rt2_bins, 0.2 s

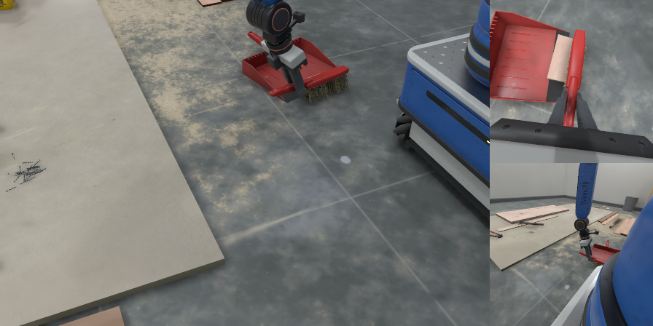R 551 -512 53, -37 -8 -92, -21 98 0, 22. Camera 1173 649 880, -28 -71 -64, -92 38 -2

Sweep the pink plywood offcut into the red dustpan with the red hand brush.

0 132 110 131 129 130 137 231
